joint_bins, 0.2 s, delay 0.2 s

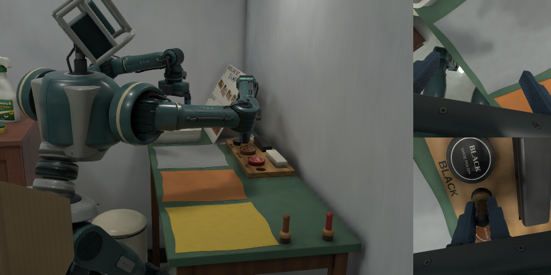R joints 81 36 -71 69 78 -100 -13, 575 -255 60, 1 0 -100, 70 -71 1, 17. L joints 98 6 -80 87 -82 102 -97, 414 -45 155, 0 0 -100, 0 -100 0, 110. Torso joints 257. Base. Camera -925 -1114 584, 79 54 -29, 57 -82 1

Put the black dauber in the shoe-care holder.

128 128 128 128 128 128 128 30 128 128 128 128 128 128 128 255 128 128 128 128
